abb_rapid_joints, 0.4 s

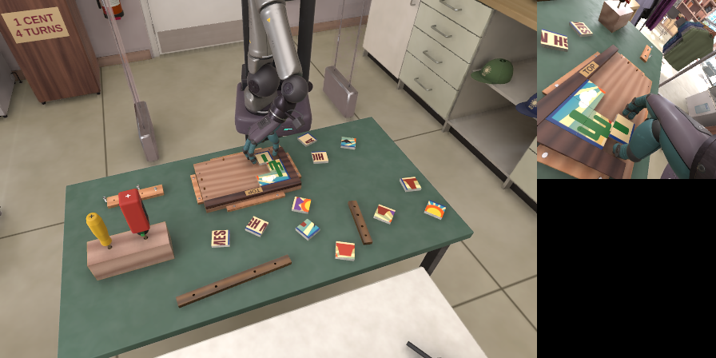R joints -50 0 -31 130 -40 58 116, 358 -3 883, -2 6 -100, 29 -95 -6, 56, tips 15 11 125, 24 82 126, 7 81 125, -10 42 57, -22 41 51. Torso joints 557. Base. Camera 1212 -4 1675, -69 1 -73, 2 100 0
MoveAbsJ [-50.4,-0.1,-31.4,130.0,-40.1,58.4,116.0], vmax, fine, tool0;
g_MoveTo 55.6;
Set_thumb [14.6,11.0,124.7];
Set_index [23.5,81.7,125.6];
Set_middle [6.6,81.5,125.1];
Set_ring [-9.9,41.9,56.8];
Set_little [-21.9,41.3,51.0];
Set_torso [556.6];
Set_base [0.0,0.0,0.0];

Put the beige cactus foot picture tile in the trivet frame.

MoveAbsJ [-49.5,-2.7,-32.0,128.7,-33.0,58.2,108.7], vmax, fine, tool0;
g_MoveTo 58.6;
Set_thumb [15.3,9.6,124.7];
Set_index [24.0,84.1,125.6];
Set_middle [6.7,82.9,125.0];
Set_ring [-9.9,40.3,61.9];
Set_little [-21.1,39.1,58.4];
